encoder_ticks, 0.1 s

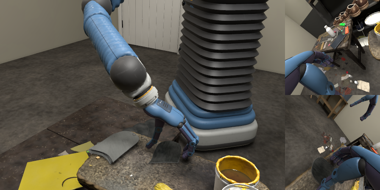R joints 36 51 -33 77 91 -62 -65, 732 -500 20, 1 2 -100, 46 89 2, 86, tips 15 -9 142, 23 92 142, 6 92 142, -10 93 137. L joints 65 6 -64 76 20 -80 59, 854 -143 178, 0 0 -100, -100 0 0, 116, tips 15 27 139, 23 -111 142, 6 -111 142, -11 -112 137. Torso joints 226. Camera 1261 -685 458, -87 19 -45, 21 98 1
2452,2628,1670,2919,3080,1347,1307,86,15,-9,142,23,92,142,6,92,142,-10,93,137,2786,2115,1318,2918,2270,1137,2723,116,15,27,139,23,-111,142,6,-111,142,-11,-112,137,226

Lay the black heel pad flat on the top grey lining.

2451,2624,1670,2913,3079,1349,1302,86,15,-10,142,23,93,142,6,93,142,-10,94,137,2786,2115,1318,2918,2270,1137,2723,116,15,27,139,23,-111,142,6,-111,142,-11,-112,137,226
